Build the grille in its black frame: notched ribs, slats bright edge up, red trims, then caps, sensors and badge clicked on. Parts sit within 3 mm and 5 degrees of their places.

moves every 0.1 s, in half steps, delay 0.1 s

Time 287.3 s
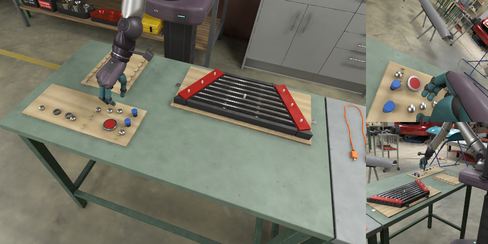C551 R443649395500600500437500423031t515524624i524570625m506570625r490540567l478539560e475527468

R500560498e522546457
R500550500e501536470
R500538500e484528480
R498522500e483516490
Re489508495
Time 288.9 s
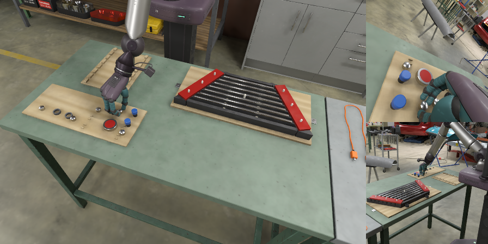C551 R443661395500600500437500423014t515531624i524561625m506559626r490540567l478539560e475534462

Rt500499500i500495500m500499499
Ri500495500m500500499
R498490502i500497500
R498474502t500508498i499499499m500496499r500500499l501500499
R500448502t501514497i499498499m499493498r500500497l501500497
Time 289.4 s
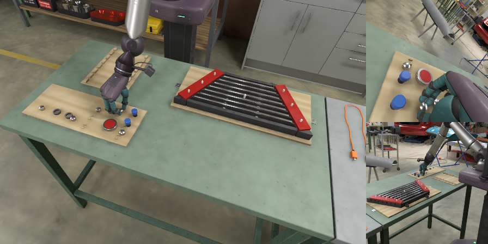C551 R443660395500600500437500423013t515530624i524557626m507557625r490540566l478539560e476534462

R504422504t501510498i499499499m500495499
R525410511i499497499m500495498r500500497l501500497
R557414522500498500500t500509498i499495498m500493497r500500497l501500497
R588434531t500510497
R610458537r500500497l500500498
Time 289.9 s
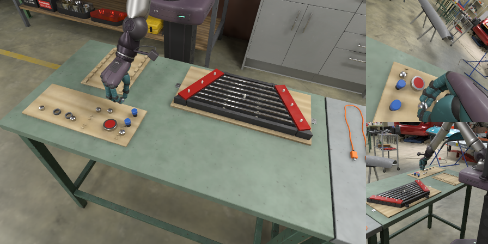C551 R450644397500600500437500422010t516532624i523558625m507556626r490540562l479539555e478522473

R621478539t500512496r500500497l500500498
R625490541t500513496i499495498m499492496l500500498
R625496541t500514496r500501497l500501498
R625498541i499494498
R625500541l500501499
